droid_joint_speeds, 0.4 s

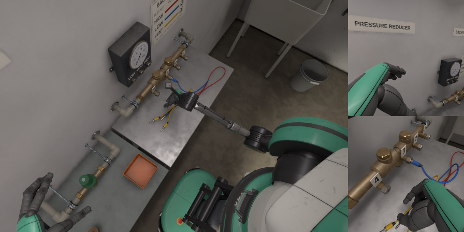R joints 5 17 -7 106 -4 -83 99, 500 -273 126, 42 35 -84, 23 -93 -28, 12, tips 15 27 125, 15 66 126, 7 43 74, -10 40 66, -21 39 59. L joints 15 54 13 121 89 -59 26, 458 224 488, 21 -73 -65, -91 9 -40, 96, tips 15 12 123, 21 -106 124, 4 -106 125, -13 -107 122, -28 -104 102. Torso joints 407. Base. Camera 273 119 990, 17 -37 -91, -83 -55 7

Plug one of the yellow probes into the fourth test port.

[-0.17, 0.23, -0.07, -0.05, 0.31, 0.65, -0.38, 0.87, 0.000, 0.000, 0.000, 0.000, 0.000, 0.000, 0.000, 0.000, 0.000, 0.000, 0.000, 0.000, 0.000, 0.000, 0.000, 0.00, 0.00, 0.00, 0.00, 0.00, 0.00, 0.00, 0.00, 0.000, 0.000, 0.000, 0.000, 0.000, 0.000, 0.000, 0.000, 0.000, 0.000, 0.000, 0.000, 0.000, 0.000, 0.000, 0.000, 0.000, 0.000, 0.000]
